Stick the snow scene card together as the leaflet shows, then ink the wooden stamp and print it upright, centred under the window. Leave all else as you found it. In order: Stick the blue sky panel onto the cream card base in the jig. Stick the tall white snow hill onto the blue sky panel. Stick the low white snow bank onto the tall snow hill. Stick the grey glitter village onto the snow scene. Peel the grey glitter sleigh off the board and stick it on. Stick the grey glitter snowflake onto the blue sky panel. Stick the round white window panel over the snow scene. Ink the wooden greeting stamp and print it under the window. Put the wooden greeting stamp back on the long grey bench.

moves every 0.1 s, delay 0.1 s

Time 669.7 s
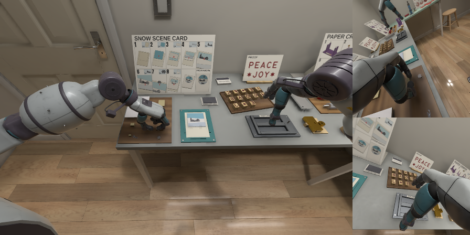C550 R592600348499600500527500596119t521486652i530630654m506630655e655583237 L479629342503600493401502487003t524459634i527427635m509446592e356590288 E517551

Lt500498500
Lt500499500
B497497500
B492490500
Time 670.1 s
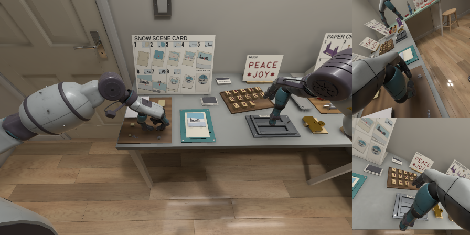C550 R591600347499600500527500596119t521486652i530630654m506630655e654583237 L479629342503600493401502487002t524458633i527426635m509445592e356590287 E517551

B485481500
B480474500
B479472500
B482476499
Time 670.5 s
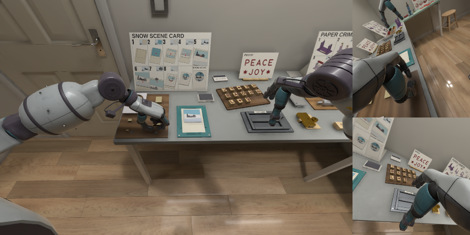C550 R591600348499600500527500596119t521486652i530630654m506630655e654583238 L478629342503600493401502487002t524458633i527426635m509445592e356590288 E517551

B488484499
hold
hold
hold
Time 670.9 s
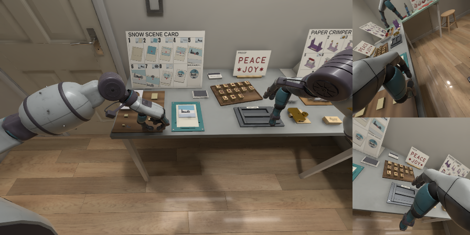C550 R591600348499600500527500596119t521486652i530630654m506630655e655583237 L479629342503600493401502487002t524458633i527426635m509445592e356590288 E517551

hold
hold
hold
hold
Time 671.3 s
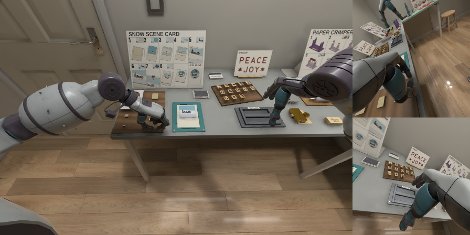C550 R591600347499600500527500596119t521486652i530630654m506630655e654583237 L479629342503600493401502487002t524458633i527426635m509445592e356590288 E517551

hold
L496500501500497500500t500501500i500499500
L493500502500493500500t500502500
L489500502500490500500i500499500
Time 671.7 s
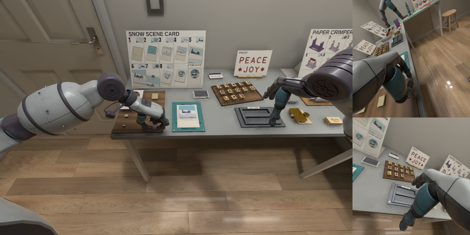C550 R591600347499600500527500596119t521486652i530630654m506630655e655583237 L478629342503600493401502485002t524458633i527425635m509445592e355590287 E517551

L486500503500487500500t500501500
L482501504499484500500
L480501505499481500500
L479501505499480500500
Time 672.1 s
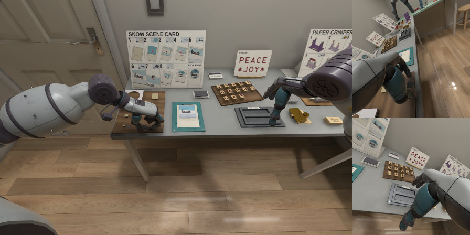C550 R591600347499600500527500596119t521486652i530630654m506630655e655583237 L471630344505600492407501462004t524459633i527425635m509445592e348582280 E517551

L479500505500481500500
L479500504500481500500
L479501505500481500500
L479501505500480500500
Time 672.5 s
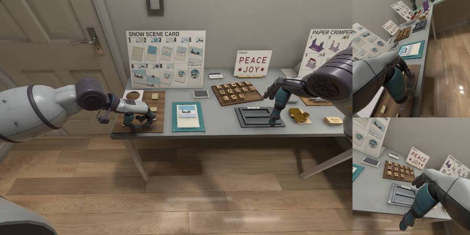C550 R591600347499600500527500596119t521486652i530630654m506630655e655583237 L463630346507600493419501441004t524459633i527425635m509445592e342573276 E517551

L479501505500481500500
L479500505500481500500
L479501504500481500500
L479501504500480500500
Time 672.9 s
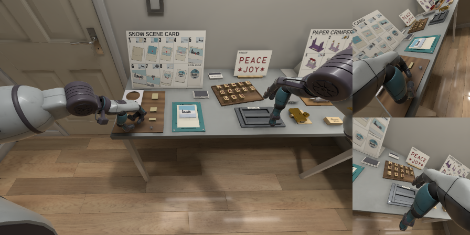C550 R591600347499600500527500596119t521486652i530630654m506630655e655583237 L454630348509599495440501420004t524459633i527425635m509445592e336557271 E517551

L479501505499480500500
L480500505499481500500
L481500504499482500500
L482501504500483500500
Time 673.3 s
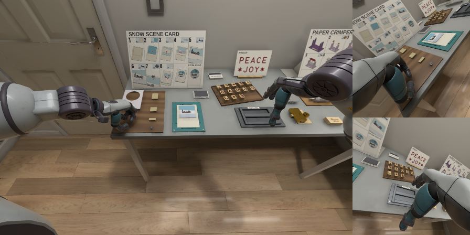C550 R592600347499600500527500596119t521486652i530630654m506630655e655583237 L446630350511599496464500407004t524459633i527425635m509445592e335541272 E517551

L485503504500485501500
L489507503500489501500
L492510501500493500500
L495508500500497500500
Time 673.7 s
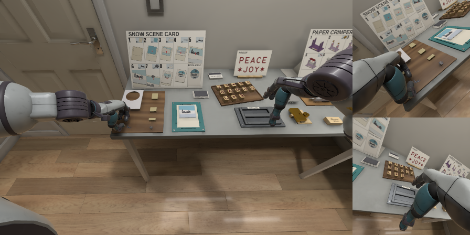C550 R591600347499600500527500596119t521486652i530630654m506630655e655583237 L441633351512599498480500402004t524459633i527425635m509445592e335537273 E517551

hold
hold
hold
hold
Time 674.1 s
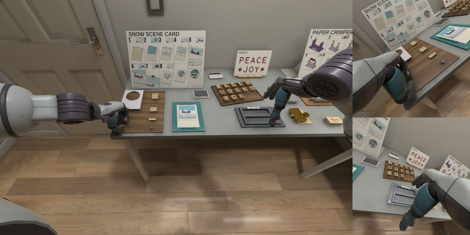C550 R591600347499600500527500596119t521486652i530630654m506630655e655583237 L441633351511599498480500402004t524459633i527425635m509445592e335537273 E517551

hold
hold
L504501500500501500500
L507502500500502500500
L508504500500503500500
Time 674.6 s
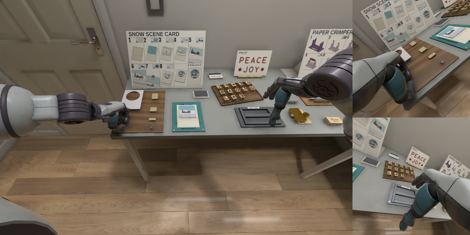C550 R591600347499600500527500596119t521486652i530630654m506630655e655583237 L442634351511599497479500402004t524459633i527425635m509445592e335543272 E517551

L507505500
L505506500500501500500
L502505500
L501503500
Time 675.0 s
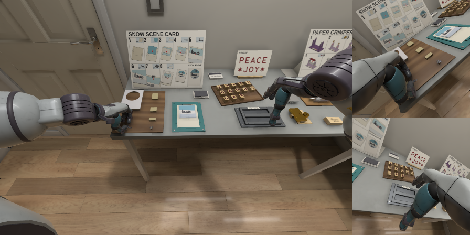C550 R591600347499600500527500596119t521486652i530630654m506630655e655583237 L444636351511599497477500403004t524459633i527425635m509445592e335553269 E517551

hold
L500500500
hold
hold
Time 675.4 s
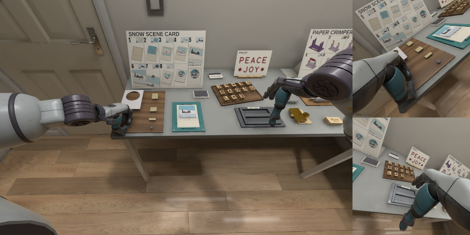C550 R591600347499600500527500596119t521486652i530630654m506630655e655583237 L444636351511599497477500403004t524459633i527425635m509445592e335553269 E517551

L500501500
hold
L500502500
hold
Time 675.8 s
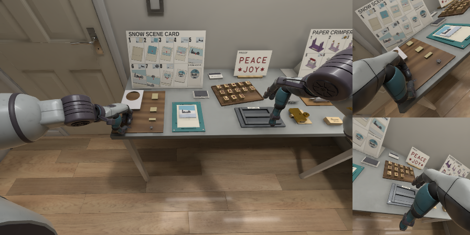C550 R591600347499600500527500596119t521486652i530630654m506630655e655583237 L444636351511599497477500403004t524459633i527425635m509445592e335554269 E517551

L500502500
hold
L500501500
L500501500
